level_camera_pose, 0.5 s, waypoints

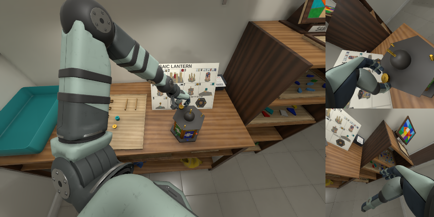R 402 261 82, 1 100 1, 55 -1 84, 81, tips 13 -10 103, 18 89 104, 3 90 105, -11 90 102. L 99 505 401, -1 100 0, -91 -1 -42, 34, tips 13 -15 104, 20 -63 105, 6 -62 105, -8 -34 55. Base. Head 33 53. Camera 684, 0 80 60, 100 0 0
R601565270501600501555499584081t500500500i500500500m500500500r500500500 L525626350499600500409499458034t500500500i500500500m500500500r500500500 B500500500 E500500

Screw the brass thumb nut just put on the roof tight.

R601565270500600500555500584081 L525626351499600499486499401034
